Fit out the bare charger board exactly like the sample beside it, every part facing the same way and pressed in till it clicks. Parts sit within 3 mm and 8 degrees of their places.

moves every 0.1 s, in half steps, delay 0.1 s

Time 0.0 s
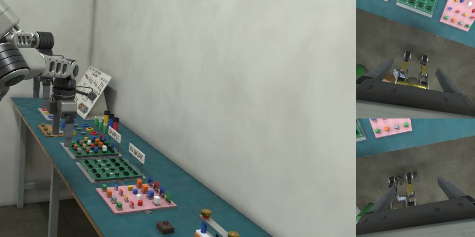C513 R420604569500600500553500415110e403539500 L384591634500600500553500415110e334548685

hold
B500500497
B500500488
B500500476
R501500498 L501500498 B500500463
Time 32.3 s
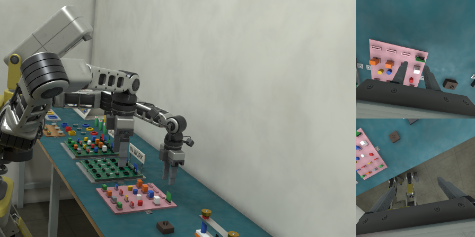C513 R468603542500600500526500403110e431539481 L508652623499600500548500412041e444586658

L505532495
hold
hold
hold
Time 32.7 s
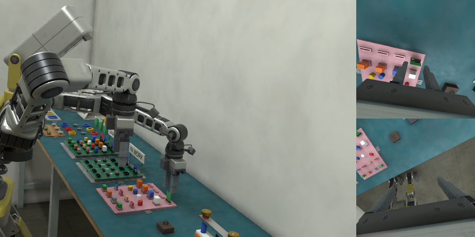C513 R468603542500600500526500403110e431539481 L509657621500600500548500412041e445591653

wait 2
L500514500
L500526500
L500532500
L502526501
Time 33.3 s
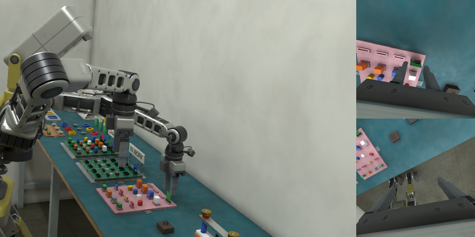C513 R468603542500600500526500403110e431539481 L509660621500600500548500412041e445592653

L500522500
L500514500
hold
hold
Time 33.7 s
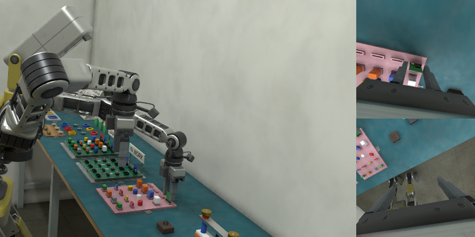C513 R468603542500600500526500403110e431539481 L509664621500600500548500412041e445595652

L501500498500500500460
hold
hold
hold
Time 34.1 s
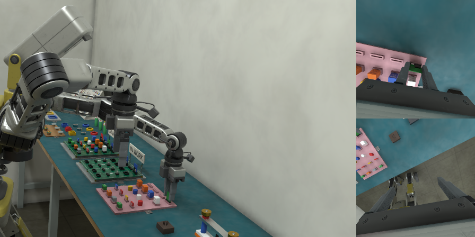C513 R468603542500600500526500403110e431539481 L509664621500600500548500412031e445595651

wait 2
L499482502
L497460503500498500500
L485432517500490500500e493450540
L468420533500476500500
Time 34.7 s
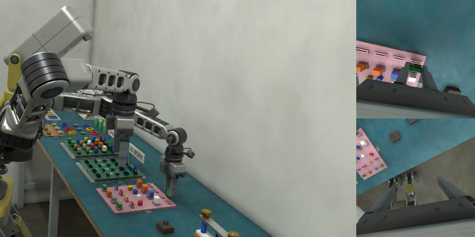C513 R468603542500600500526500403110e431539481 L509659622500600500549500413031e445592653

L447432556500444500500
L433456569499414502500
L432478572499398502500
L440490568499394502500
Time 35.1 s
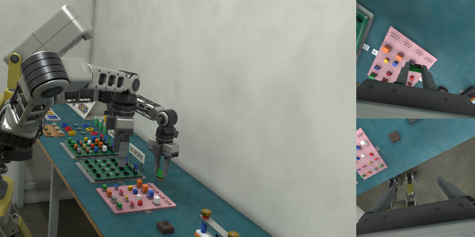C513 R468604542500600500526500403110e431539481 L497646634501600500583500444031e439581671

L447498564499394502500
L454500562500394500500e453482556
L457502559502394501500
L459500559499394502500
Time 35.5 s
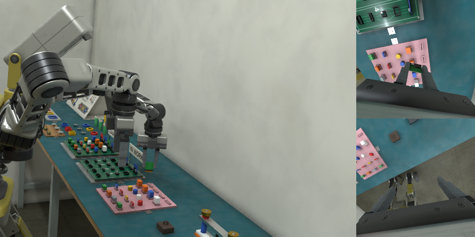C513 R468604542500600500526500403110e431539481 L486646647501600500598499518031e429578686

L463500560499394502500
L464500563500394500500
L466500563502394501500
L467500568500394500500e451494534
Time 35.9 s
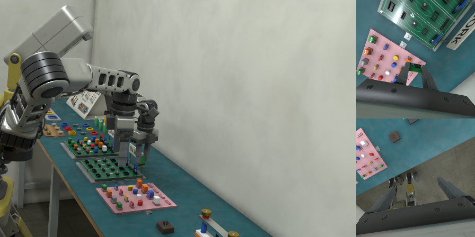C513 R468603542500600500526500403110e431539481 L478646660500600500558500581031e418576695

L469500574500394500500e450494532
L467502580500396500500e448500531
L467508590501400502500e444506530
L465520596501408502500e447510527
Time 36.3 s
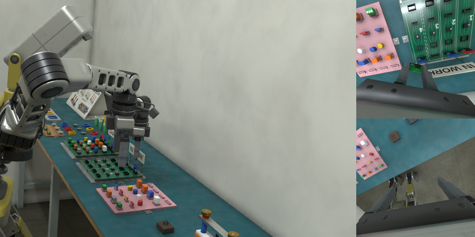C513 R468603542500600500526500403110e431539481 L471646676500600500485500599031e407576702

L472542577500442500500
L484558551500478500500
L493554525
L498536508
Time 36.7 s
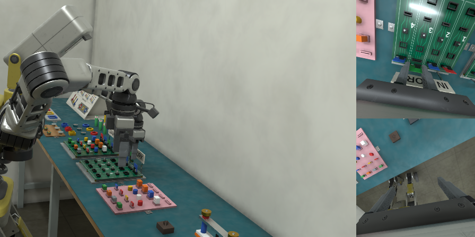C513 R468603542500600500526500403110e431539481 L466655691499600500452500588031e399579706

L500518500
L500506500
hold
hold
hold
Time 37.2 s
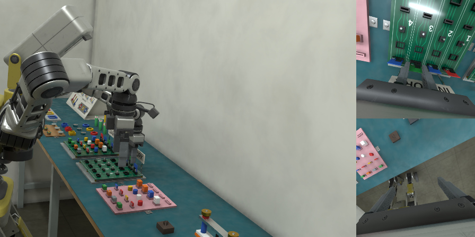C513 R468603542500600500526500403110e431539481 L466659691500600500452500588031e399581706

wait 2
L500504500
L500508500
L500512500
L500512500
